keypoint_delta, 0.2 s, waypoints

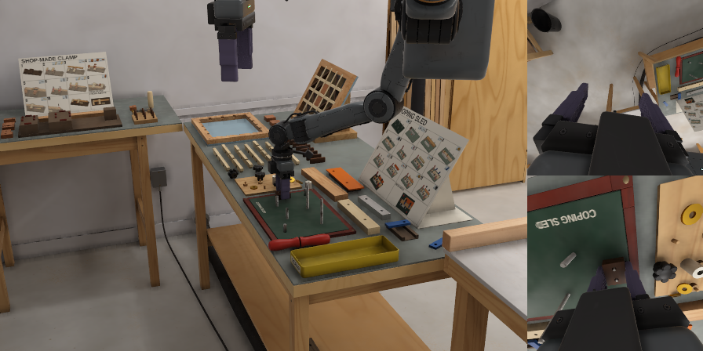R 43 855 2023, 0 100 0, -29 0 96, 35. L -53 251 1171, 0 100 0, 22 0 98, 94. Base. Camera 883, -1 36 93, 100 2 0

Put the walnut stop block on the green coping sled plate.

R500500501504499486496500511
